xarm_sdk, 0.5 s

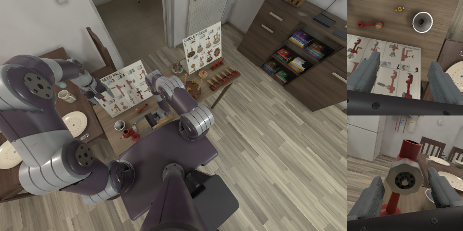R 294 51 151, 0 100 -1, 89 1 46, 70. L 469 109 343, -1 0 -100, -1 100 0, 77. Base. Camera -12 -29 911, 30 -20 -93, -56 -83 0
right.set_servo_cartesian([293.9, 51.2, 150.7, 91.0, -62.6, 179.4])
right.set_gripper_position(636)
left.set_servo_cartesian([468.8, 109.2, 342.7, 179.9, -0.3, -179.2])
left.set_gripper_position(698)
base.move(0.0, 0.0, 0.0)

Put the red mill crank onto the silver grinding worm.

right.set_servo_cartesian([294.6, -12.5, 195.4, 90.8, -62.6, 179.7])
left.set_servo_cartesian([477.6, 37.0, 240.7, 180.0, -0.2, -175.0])
left.set_gripper_position(346)
base.move(0.1, 0.0, 0.0)
